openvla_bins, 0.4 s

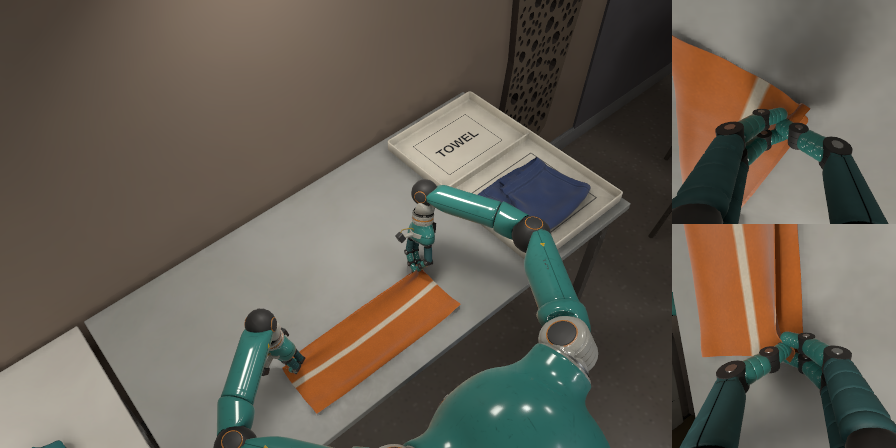R 236 124 1864, -1 89 46, -53 -40 75, 0, tips 0 0 141, 12 4 145, -12 4 145. L -116 365 1705, 25 57 78, -85 -26 46, 0, tips 0 0 141, 12 -5 145, -12 -1 143. Base. Camera 2367, -7 -63 -77

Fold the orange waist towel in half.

127 128 131 127 129 128 0 128 128 128 128 128 128 128 128 128 127 128 131 128 128 129 0 128 128 128 128 128 128 128 128 128 128 128 128
